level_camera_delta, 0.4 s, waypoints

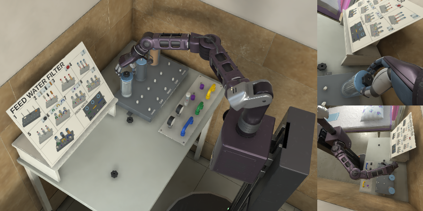R -59 1303 1144, 0 100 0, -97 0 -23, 43, tips 12 12 105, 20 67 106, 6 67 105, -8 34 55, -18 32 50. Base. Camera 1475, 5 80 60, 100 -7 0

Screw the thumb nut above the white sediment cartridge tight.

R500500500500500500490t501505500i500494500m500495500r500500500l501500500 B500500500
